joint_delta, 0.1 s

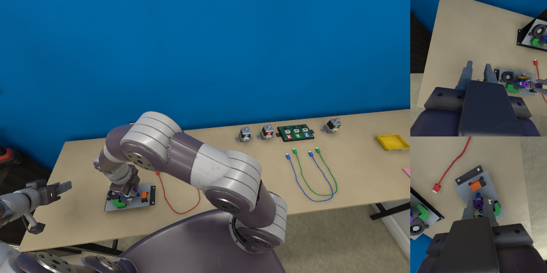R joints -48 33 27 81 1 39 168, 353 138 93, -1 0 -100, -86 51 1, 21. L joints 42 0 57 93 77 34 -124, 430 361 152, 60 -19 -78, -26 -97 4, 29. Torso joints 781. Base. Camera 12 -25 769, 57 -22 -79, -37 -93 0

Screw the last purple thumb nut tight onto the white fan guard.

R500501500499499501439498 B500500500
